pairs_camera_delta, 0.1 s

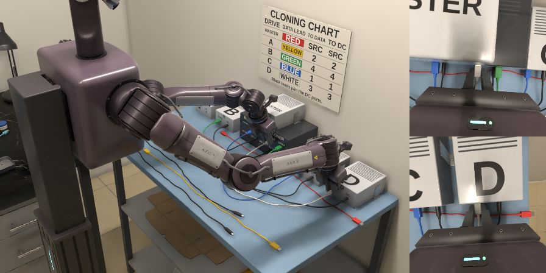R 424 177 1549, 28 70 66, 60 40 -69, 15. L 237 15 1739, 34 65 68, 60 41 -69, 15. Base. Camera 995, -1 -86 -52

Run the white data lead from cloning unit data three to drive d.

R: position x=+7 y=-3 z=+4 rotation rx=+0.7 ry=+0.6 rz=-0.6 grip=-15 | L: position x=+7 y=-3 z=+4 rotation rx=+0.3 ry=+0.3 rz=-0.7 grip=-15
